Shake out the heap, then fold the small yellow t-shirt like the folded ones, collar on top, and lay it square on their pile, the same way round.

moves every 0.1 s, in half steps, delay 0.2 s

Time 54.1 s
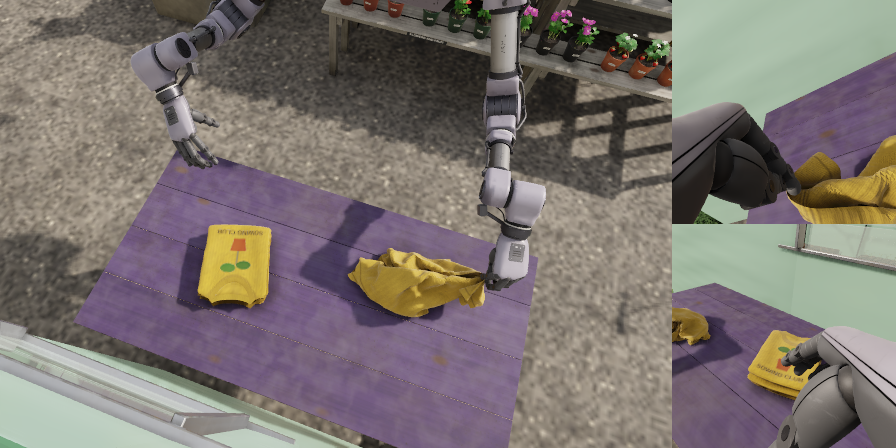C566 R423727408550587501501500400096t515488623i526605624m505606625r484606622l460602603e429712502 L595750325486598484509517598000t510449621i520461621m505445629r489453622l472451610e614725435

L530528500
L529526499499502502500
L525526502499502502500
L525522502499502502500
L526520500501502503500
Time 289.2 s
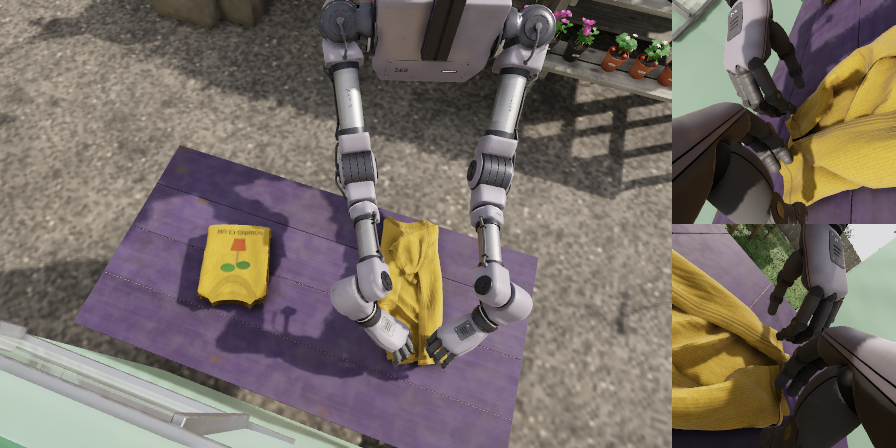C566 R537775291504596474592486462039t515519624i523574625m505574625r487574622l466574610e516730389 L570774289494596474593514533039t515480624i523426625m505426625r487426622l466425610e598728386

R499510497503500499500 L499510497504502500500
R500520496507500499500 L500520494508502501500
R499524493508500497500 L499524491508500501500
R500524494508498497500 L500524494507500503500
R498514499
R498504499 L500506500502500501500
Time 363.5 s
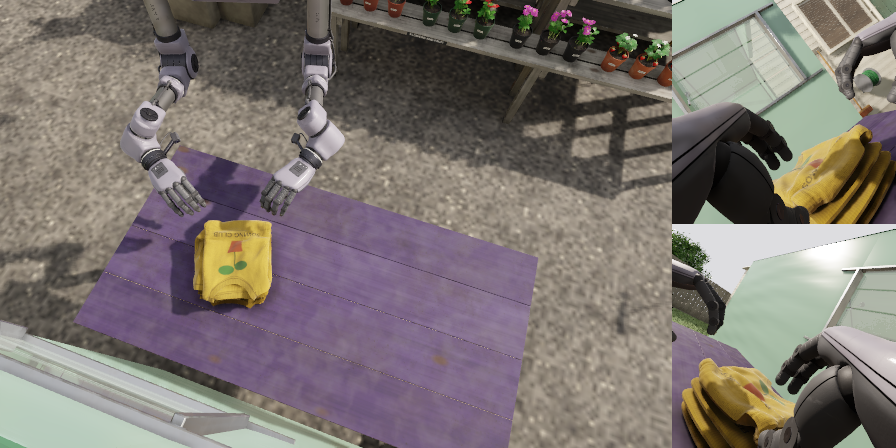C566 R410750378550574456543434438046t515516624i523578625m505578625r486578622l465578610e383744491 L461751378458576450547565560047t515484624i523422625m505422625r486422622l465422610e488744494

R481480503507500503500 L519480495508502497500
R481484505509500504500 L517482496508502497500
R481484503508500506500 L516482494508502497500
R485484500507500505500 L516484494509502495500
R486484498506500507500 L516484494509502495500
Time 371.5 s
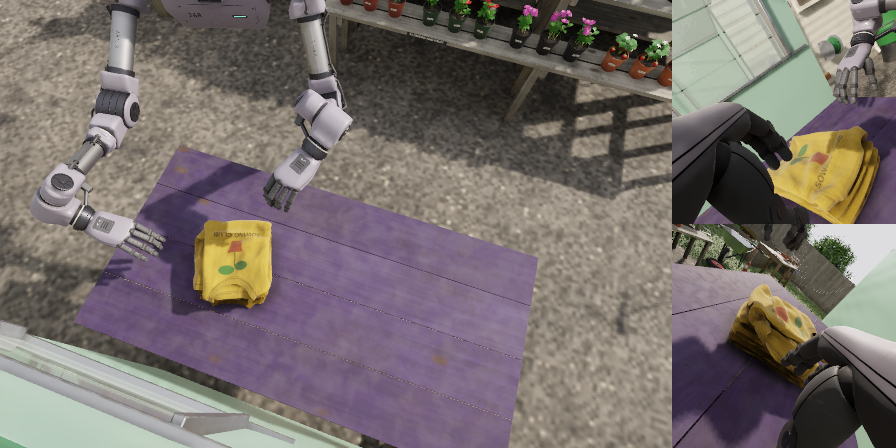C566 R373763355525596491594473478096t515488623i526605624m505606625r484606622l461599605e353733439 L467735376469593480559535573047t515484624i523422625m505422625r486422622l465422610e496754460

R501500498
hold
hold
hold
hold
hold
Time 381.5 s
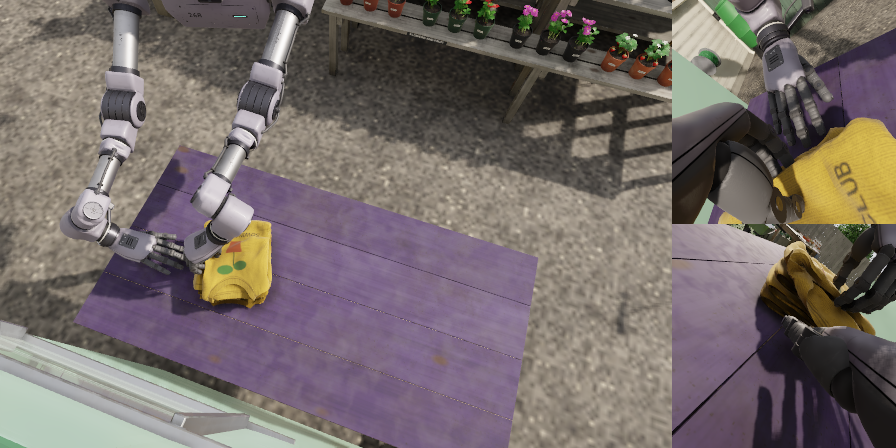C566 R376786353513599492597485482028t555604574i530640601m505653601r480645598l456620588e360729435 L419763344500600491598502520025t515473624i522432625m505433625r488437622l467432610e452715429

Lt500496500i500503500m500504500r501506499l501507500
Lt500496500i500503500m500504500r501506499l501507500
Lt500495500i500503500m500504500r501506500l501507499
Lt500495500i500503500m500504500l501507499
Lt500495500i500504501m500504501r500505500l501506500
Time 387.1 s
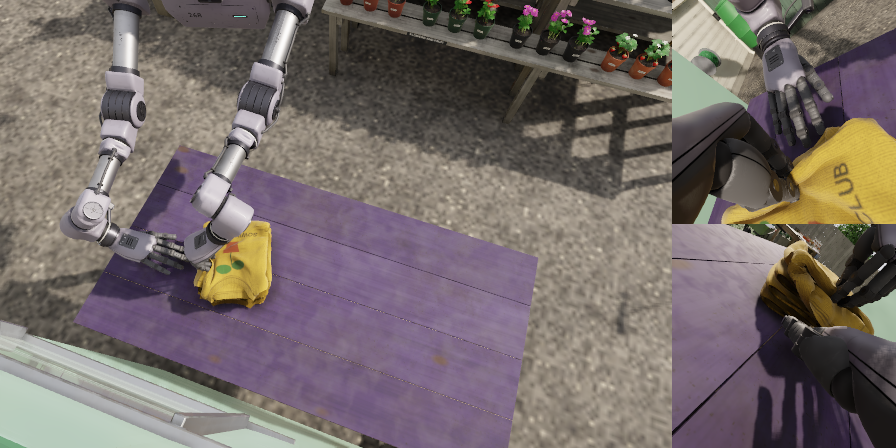C566 R376786353513599492597485482028t555604574i530640601m505653601r480645598l456620588e360729435 L419763344499600491598502520000t514461626i521447626m505447627r489453622l472452609e452716430

L504480500500502506500
L506478500500500506500
L508476501500500506500
L508476501499502508500
L510476502498502510500
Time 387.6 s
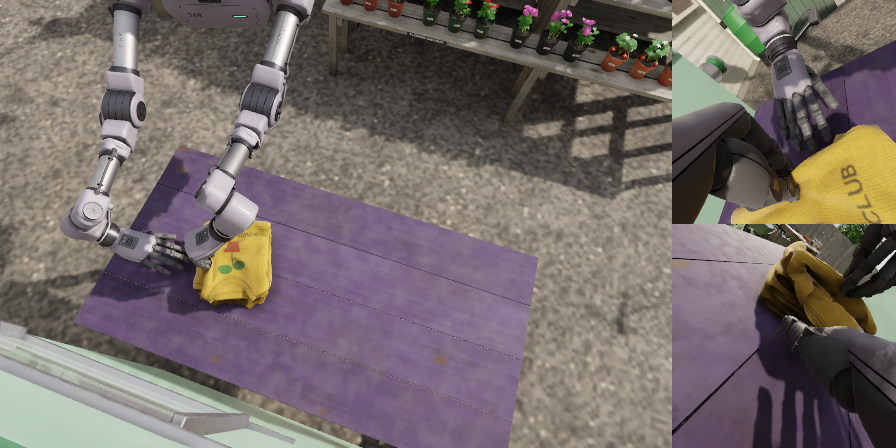C566 R376786353514599492597485482028t555604574i530640601m505653601r480645598l456620588e360729435 L420758344495599490598506519000t514461626i521447626m505447627r489453622l472452609e454717430

L512478503499500508500
L512480503499500508500
L511482500499500508500
L511484500499500508500
L511486500500502506500
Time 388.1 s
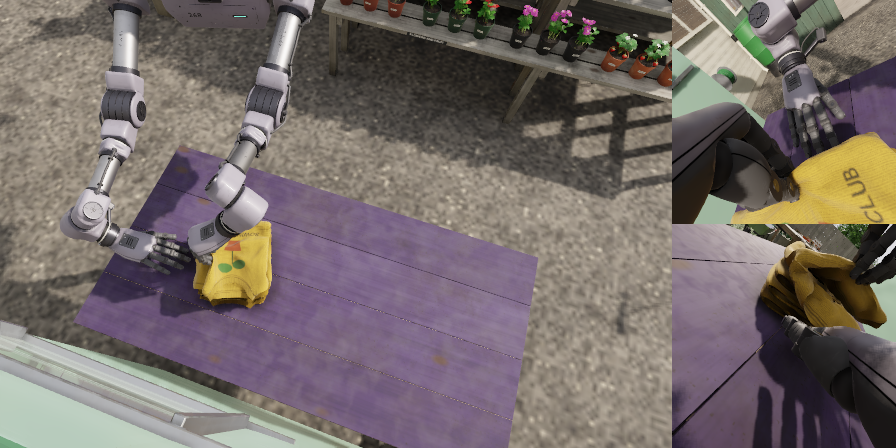C566 R376786353514599492597485482028t555604574i530640601m505653601r480645598l456620588e360729435 L422752345488599489597514518000t514461626i521447626m505447627r489453622l472452609e456720430

L508490501500502506500
L504494500
hold
hold
L500498500
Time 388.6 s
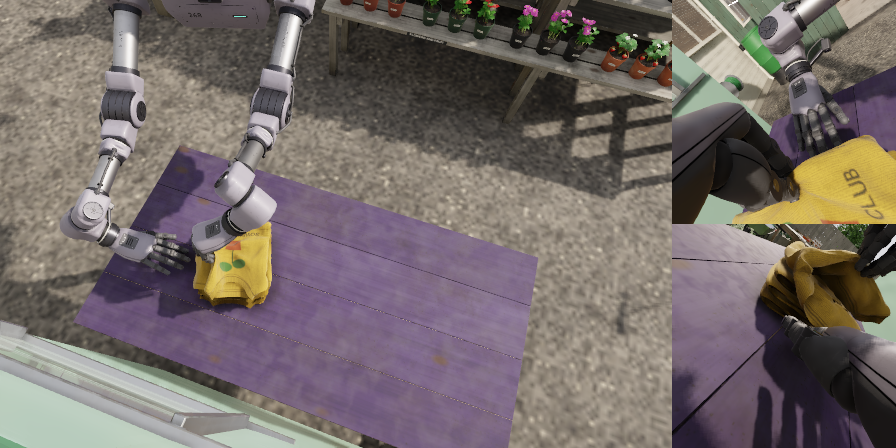C566 R376786353513599492597485482028t555604574i530640601m505653601r480645598l456620588e360729435 L424749345483598488597519517000t514461626i521447626m505447627r489453622l472452609e459721430

hold
R503502499
R507502499
R510502498500498500500
R512502497
R512500497
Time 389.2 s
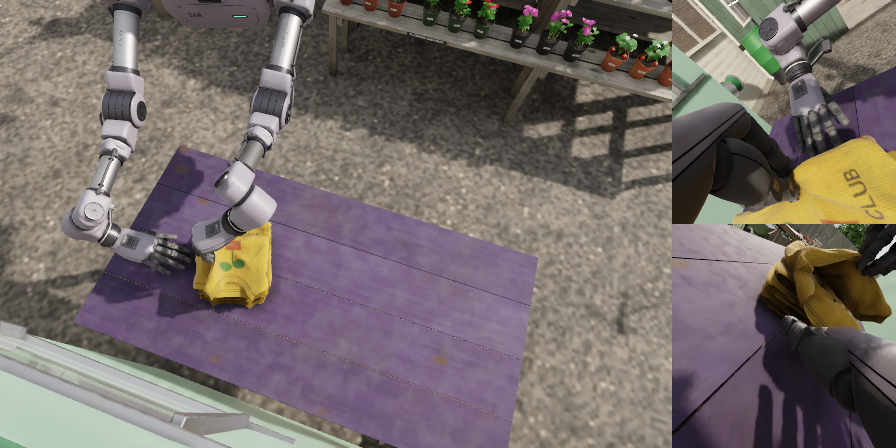C566 R377786353514599492597485482028t555604574i530640601m505653601r480645598l456620588e360729435 L424749345483598488597519517000t514461626i521447626m505447627r489453622l472452609e459721430

R512500498
R512500498
R513502499500498500500
R514500497
R517498496
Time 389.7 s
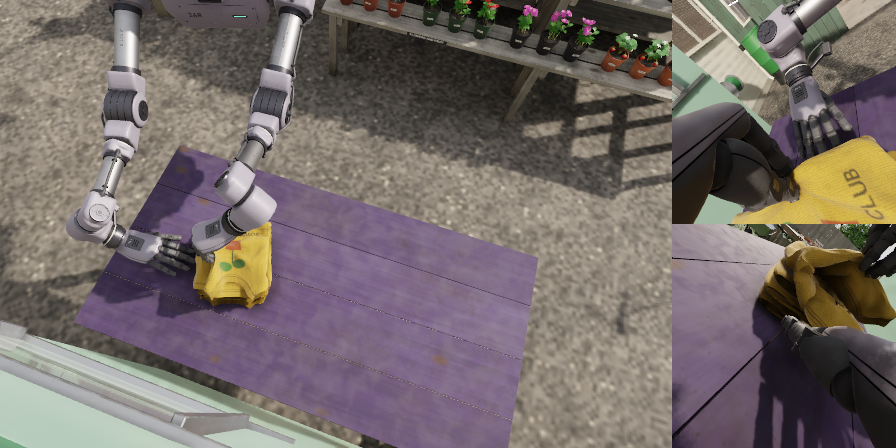C566 R380787352514599493598485484028t555604574i530640601m505653601r480645598l456620588e362727434 L424749345483598488597519517000t514461626i521447626m505447627r489453622l472452609e459721430

R513494499
R511492500
R504488502499500497500
R498484499
R496484500
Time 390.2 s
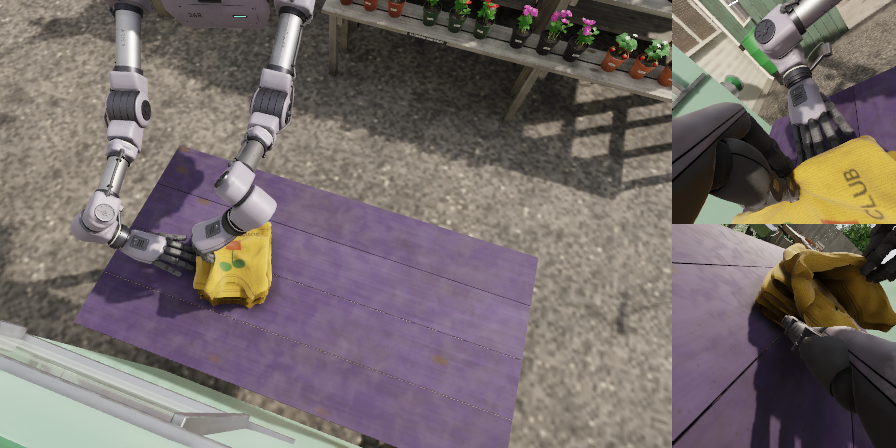C566 R383785352514599493598485484028t555604574i530640601m505653601r480645598l456620588e364727434 L424749345483598488597519517000t514461626i521447626m505447627r489453622l472452609e459721430

R496484500501500498500
R498484499
R498484499499500497500
R500484500
R500486500499500497500
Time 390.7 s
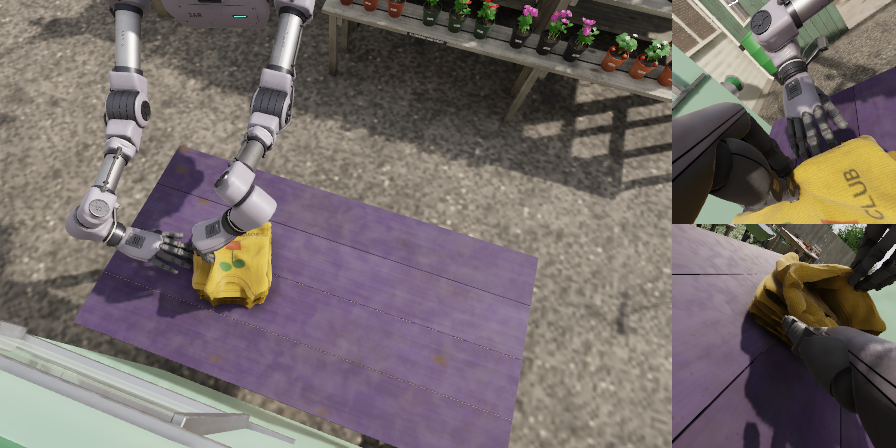C566 R383781352516598492597483484028t555604574i530640601m505653601r480645598l456620588e363728435 L424749345483598488597519517000t514461626i521447626m505447627r489453622l472452609e459721430

R502486501
R503488499501500498500
R504490500501500498500
R507490499
R506492500501498498500
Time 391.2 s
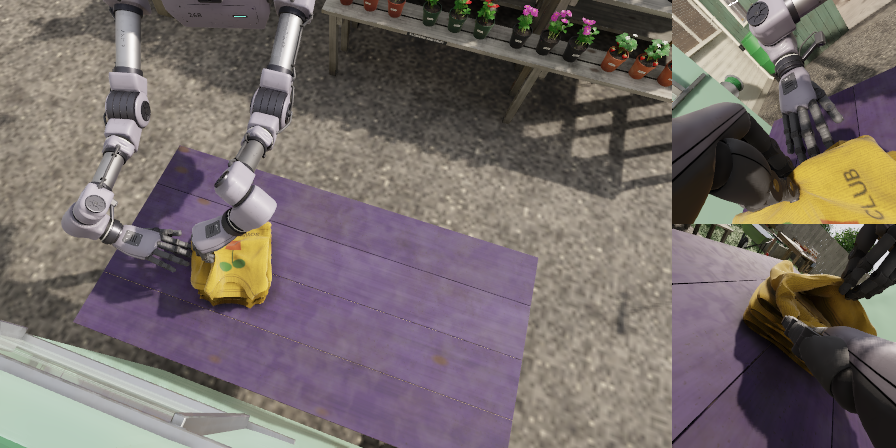C566 R383777352517598492597481484028t555604574i530640601m505653601r480645598l456620588e363729435 L424749345483598488597519517000t514461626i521447626m505447627r489453622l472452609e459721430

R506492500
hold
hold
hold
hold
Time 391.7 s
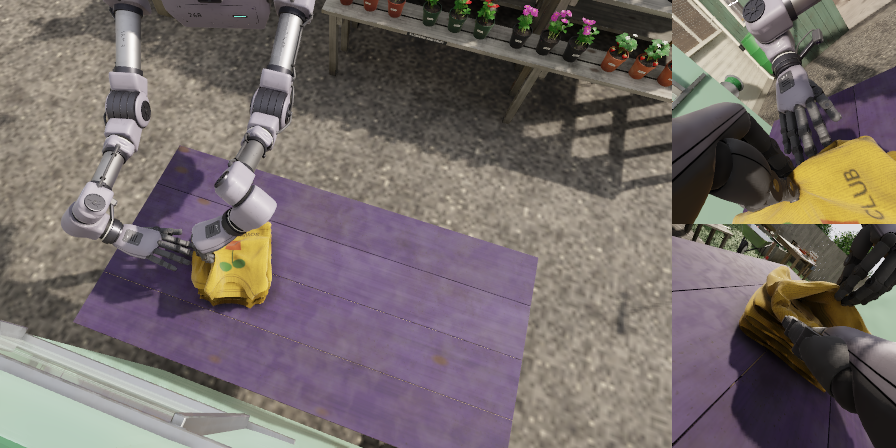C566 R384776352518598492597480485028t555604574i530640601m505653601r480645598l456620588e363729435 L424749345483598488597519517000t514461626i521447626m505447627r489453622l472452609e459721430

R503498499
R507494499499500497500
R512492498 Lt507455475
R513494501
R515496500
R515496500499500497500
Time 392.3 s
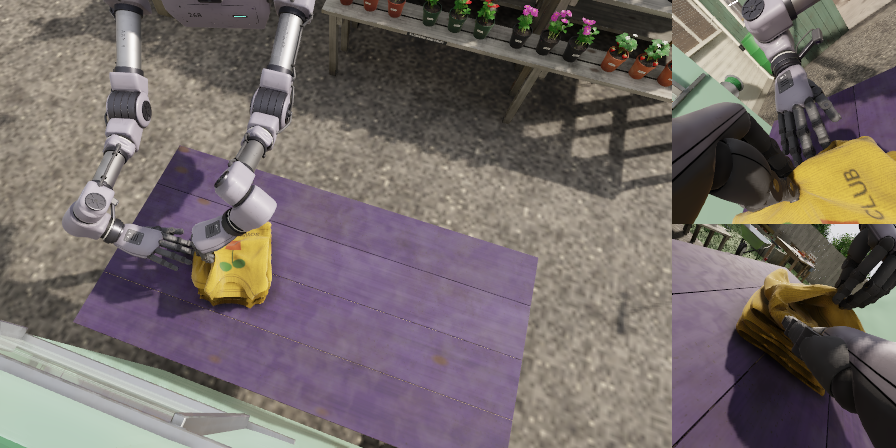C566 R386774352520598492597479485028t555604574i530640601m505653601r480645598l456620588e364729435 L424749345483598488597519517000t514461626i521447626m505447627r489453622l472452609e459721430

R516496498
R518500499
R520502500501500498500
R522502500
R520502500
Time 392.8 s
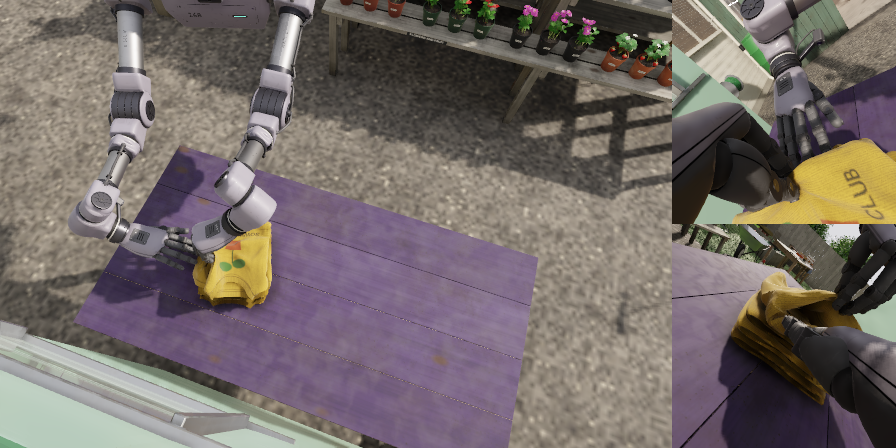C566 R390774351521597491596478485028t555604574i530640601m505653601r480645598l456620588e366730435 L424749345483598488597519517000t514461626i521447626m505447627r489453622l472452609e459721430

R520504500
R520504500499500497500
R520504500
R517504501
R515504500
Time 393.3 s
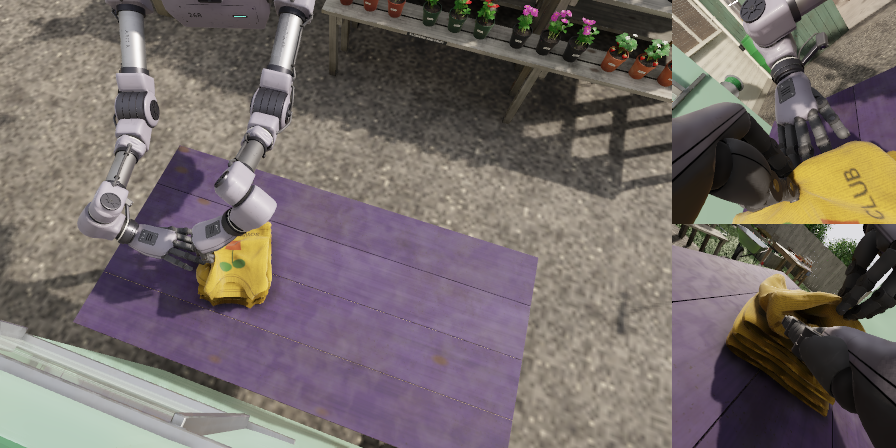C566 R396775351523597491596476485028t555604574i530640601m505653601r480645598l456620588e369730435 L424749345483598488597519517000t514461626i521447626m505447627r489453622l472452609e459721430

R513504499501500498500
R513502499
R513502499
R512502498498500499500
R507502499
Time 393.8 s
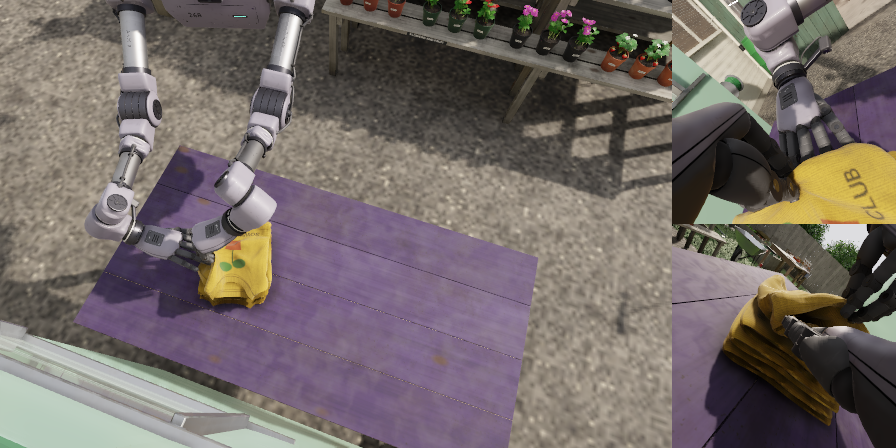C566 R400776351523597491596475485028t555604574i530640601m505653601r480645598l456620588e371730435 L424749345483598488597519517000t514461626i521447626m505447627r489453622l472452609e459721430

hold
Rm500500501
Ri500503496
hold
hold
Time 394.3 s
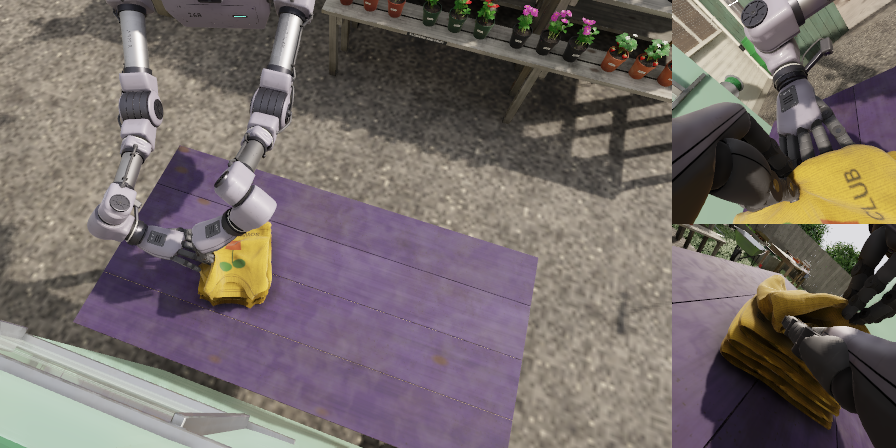C566 R401776351524597491596475485028t555604574i530640601m505654601r480645598l456620588e371730435 L424749345483598488597519517000t514461626i521447626m505447627r489453622l472452609e459721430

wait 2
R497494501
R496490500
R491488501
R489490500
R487492501
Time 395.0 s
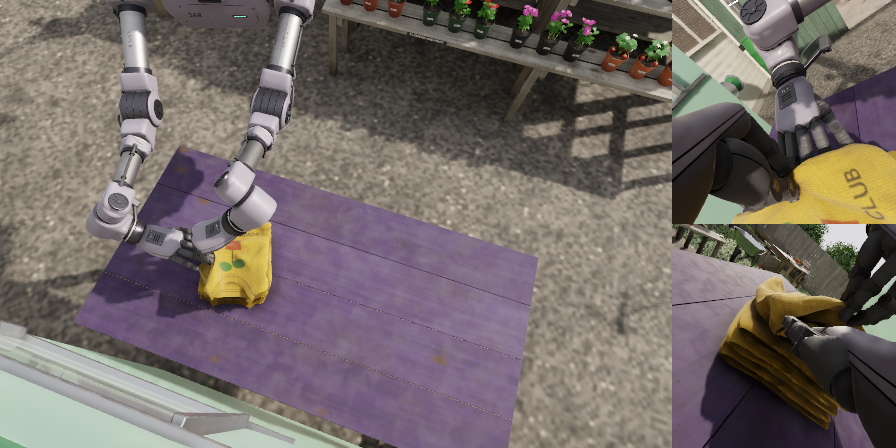C566 R400774351524597491596475485028t555604574i530640601m505653602r480645598l456620588e371730436 L424749345483598488597519517000t514461626i521447626m505447627r489453622l472452609e459721430

R484494502
R480494502
R478496501
R476496501
R475498503
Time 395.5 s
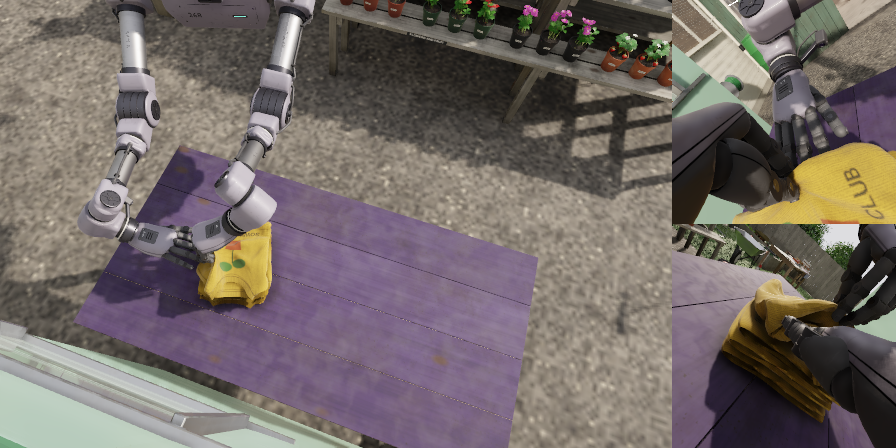C566 R396772351524597491596475485028t555604574i530640601m505653602r480645598l456620588e369730436 L424749345483598488597519517000t514461626i521447626m505447627r489453622l472452609e459721430

R472498504
R472498504
R473496502
R475496503500502500500
R475496503
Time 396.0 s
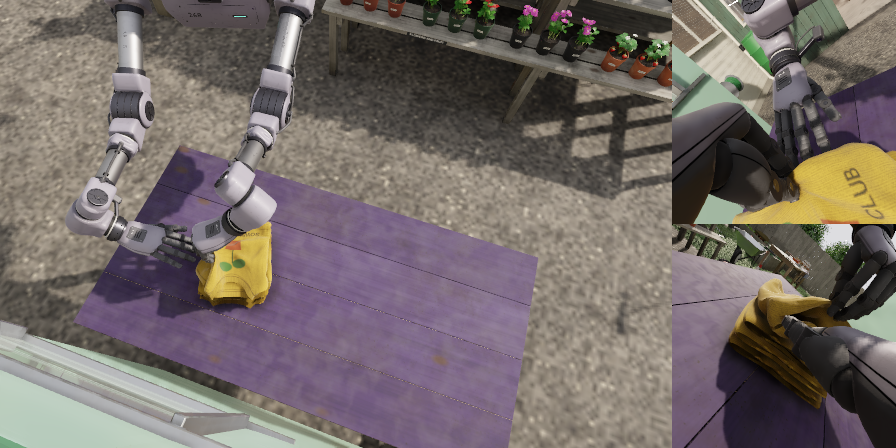C566 R388772352524597491596475485028t555604574i530640601m505653602r480645598l456620588e364731436 L424749345483598488597519517000t514461626i521447626m505447627r489453622l472452609e459721430

R474498504
R472498504500502500500
R473498502
R475496503
R477496503
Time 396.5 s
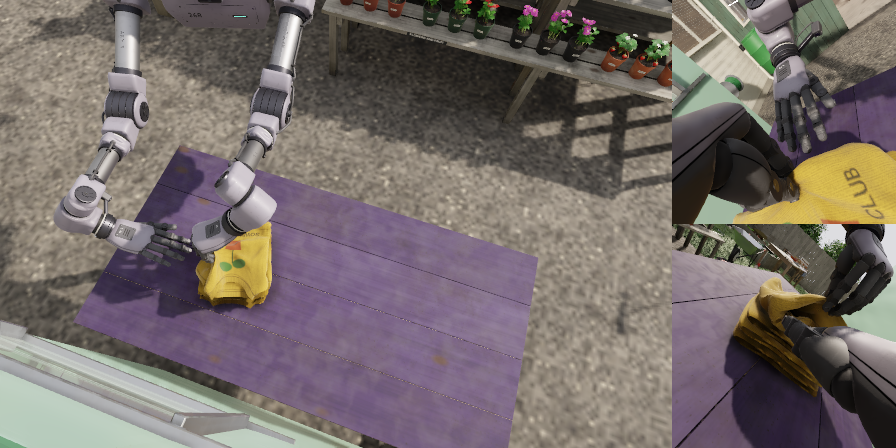C566 R382771353524597490595475483028t555604574i530640601m505653602r480645598l456620588e360732437 L424749345483598488597519517000t514461626i521447626m505447627r489453622l472452609e459721430

R475498503500502500500
R477500503
R479498504
R479498504
R480498502
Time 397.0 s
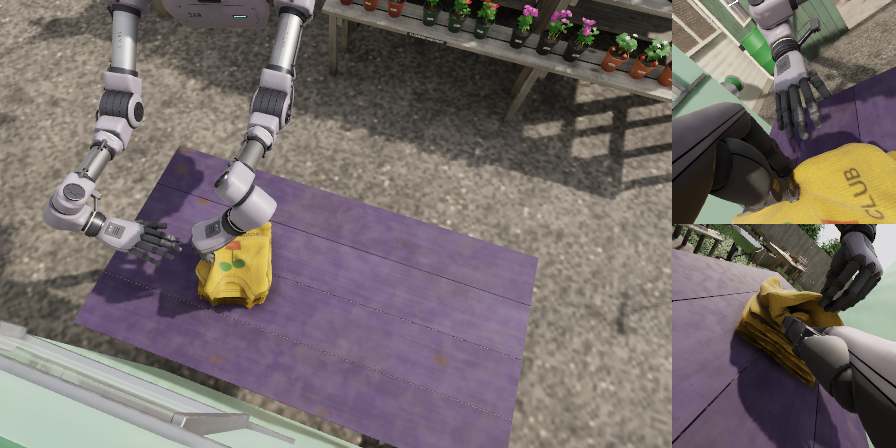C566 R376770354524597490595475483028t555604574i530640601m505653602r480645598l456620588e356732438 L424749345483598488597519517000t514461626i521447626m505447627r489453622l472452609e459721430

R484500502501502498500
R486500503
R488500503
R491500501
hold
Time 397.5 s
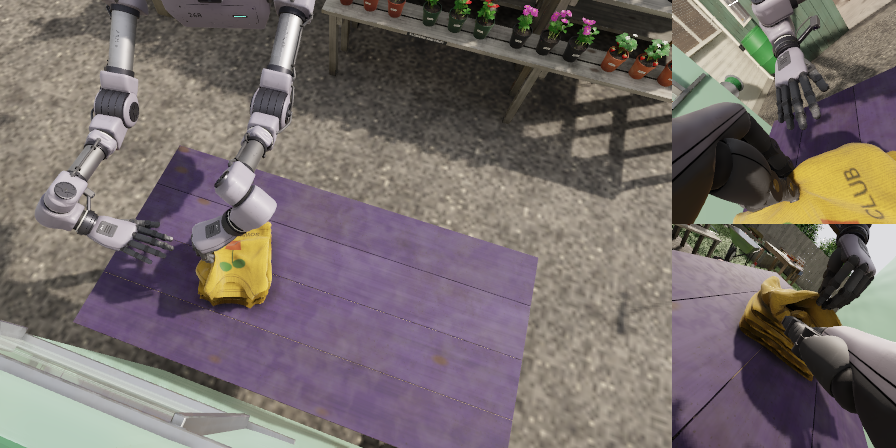C566 R371770355524597490595474482028t555604574i530640601m505653602r480645598l456620588e353732439 L424749345483598488597519517000t514461626i521447626m505447627r489453622l472452609e459721430

hold
hold
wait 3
L496504500499500497500
L489508500500500496500
L486510498502498494500
